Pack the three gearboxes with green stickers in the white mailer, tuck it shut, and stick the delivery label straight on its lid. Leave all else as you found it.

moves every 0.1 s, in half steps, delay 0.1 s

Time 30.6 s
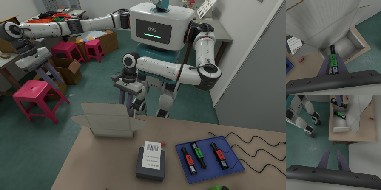C547 R395615374530595492476500403030e402572445 L473638350483594470414500551026e558579351

L449500487500506502500
L475498491
L491498495
hold
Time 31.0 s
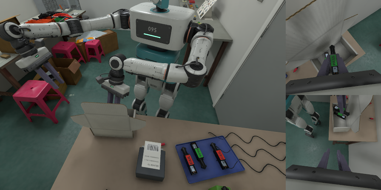C547 R395615374530595492476500403030e402572445 L461639348481594471416500555026e548579354

hold
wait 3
L502500500
hold
hold
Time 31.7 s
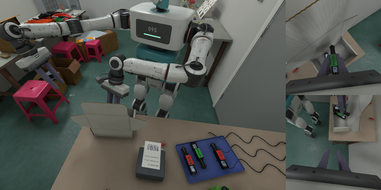C547 R395615374530595492476500403030e402572445 L461639348481593470416500555026e548579354

hold
L499524490
L500550482
L500572486
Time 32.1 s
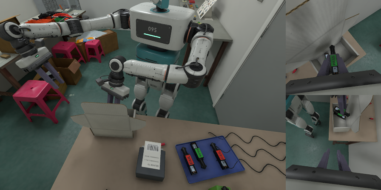C547 R395615374530595492476500403030e402572445 L461642346481594470416500555026e548580354

L499582494
L500584500
L500578502
L500560500
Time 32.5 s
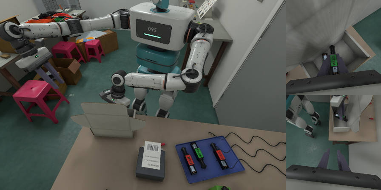C547 R395615374530595492476500403030e402572445 L461660345481594470416500555026e548588355

L500538500500500502510
L500518500500500502506
L502506500500500500500
hold
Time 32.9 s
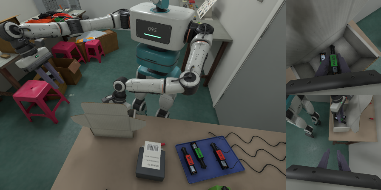C547 R395615374530595492476500403030e402572445 L461667345480593470416500555036e548593356

L500496500
L500474500
L500450500
L500422500
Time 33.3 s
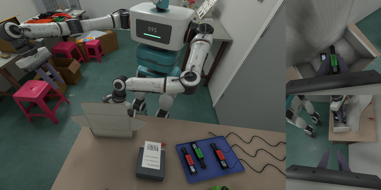C547 R395615373530595492476500403030e402572445 L461663345480593470416500555032e549592356

L502404500500500500510
L516400504e510442485
L535412507500496498500e526450483
L567446511500492498500
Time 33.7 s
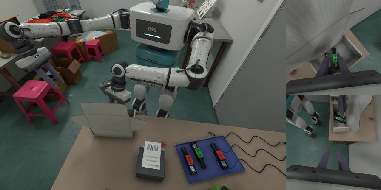C547 R395615374531595492476500403030e402572445 L464643346480593470416500555034e550582353

L595480516500488500500
L609496516500486500500
L611500515502486498500
L612502507502484498500
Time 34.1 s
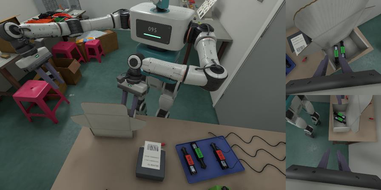C547 R395615373531595492476500403030e402572445 L484638349482593468412499547042e565579349

L611506496500482498500
L611510484500480498500
L609512470502478498500
L604512457502476498500e594496520
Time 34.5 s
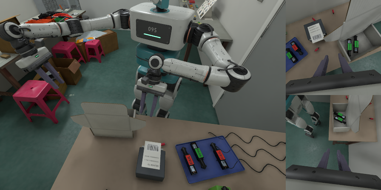C547 R395615374531595492476500403030e402572445 L508639347487593466406499535042e586579349

L599514450502474498500e587494526
L596516446500474498500e583494529
L594516444500474498500e576496532
L596514442500472498500e572492534
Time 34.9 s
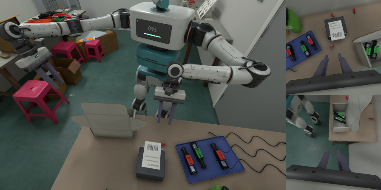C547 R395615374530595492476500403030e402571445 L529642336494594465401500516042e606579354

L594514442500474500500
L594514442500474500500
L594514442500474500500
L592514445500474498500
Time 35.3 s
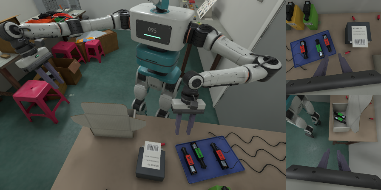C547 R395615374530595492476500403030e402572445 L550645323501594465400499496042e621577362

L585514449498476498500
L568510458498482500500
L548506472500486500500
L524502485
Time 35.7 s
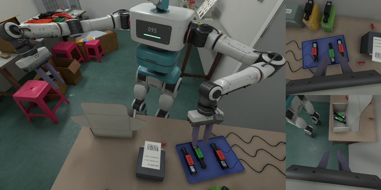C547 R395615373530595492476500403030e402572445 L566648314506594466402500482042e629577369

hold
hold
L500500500
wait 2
L501518496500500500497
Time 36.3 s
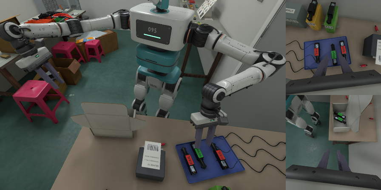C547 R395615374530595492476500403030e402572445 L569648312507594466402500479042e630577370

L501536492
L502550486
L504554482e491506493
L504552484
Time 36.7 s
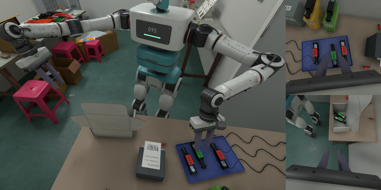C547 R395615374530595492476500403030e402572445 L569655310508594466402500478039e629578369

L502544486
L504536488
L502528488
L501516494
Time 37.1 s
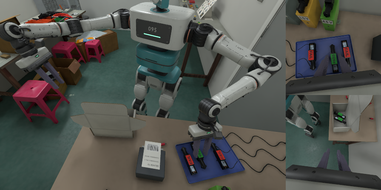C547 R395615373530595492476500403030e402572445 L570665307508594466402500478039e627580367

hold
L500500500
L500500500500498500484
hold
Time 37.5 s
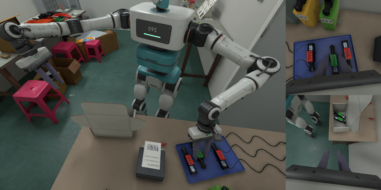C547 R395615374530595492476500403030e402572445 L570667306507594466402500479039e626581367

hold
hold
hold
hold
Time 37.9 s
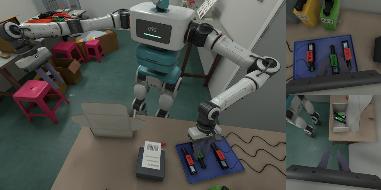C547 R395615374530595492476500403030e402572445 L570667306508594466403500478026e626581367

L500496500
L500476502500500500496
L497450506
L494424511500502500500
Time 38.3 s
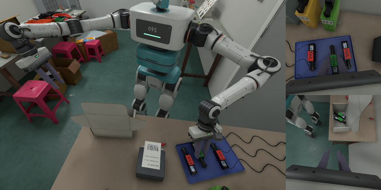C547 R395615373530595492476500403030e402572445 L570663306508594466403500478026e626581367

L487408519500504500500
L467418536500512500500
L444438555500520500500
L429464567500526498500
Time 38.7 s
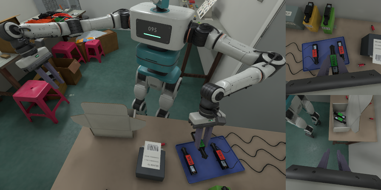C547 R395615374530595492476500403030e402572445 L565646313505594465401500484026e629576369

L420480570500528500500e475496479
L418490574502530500500
L418490574502530500500
L416492574502530500500
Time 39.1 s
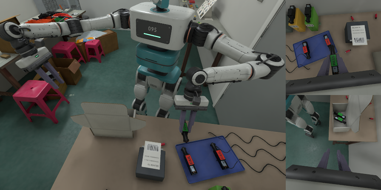C547 R395615374530595492476500403030e402571445 L547641328498594465400500506026e624576365

L412490571500530500500
L409490565500528500500e429500458
L406492556502526500500
L401494548502524500500
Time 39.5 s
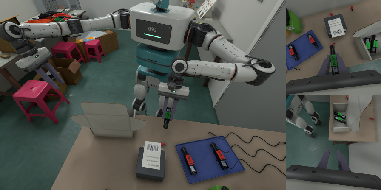C547 R395615374530595492476500403030e402572445 L528639343491593466404501527026e611577356

L396494541500520502500
L393496530500518502500
L392496520500516502500
L390498510500514502500
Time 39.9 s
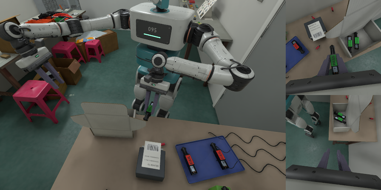C547 R395615374530595492476500403030e402572445 L505638351486594468409501541026e589579349

L389500502500512502500
L390502496500510502500e404494506
L392502492500508502500
L392500490500506502500
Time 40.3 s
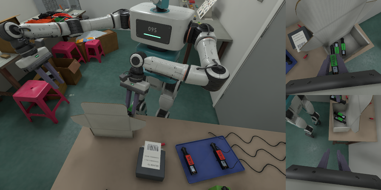C547 R395615373530595492476500403030e402572445 L481638351484594469413501549026e567579349

L392502490500506502500
L392502490500508502500
L401500489498508502500
L423500490
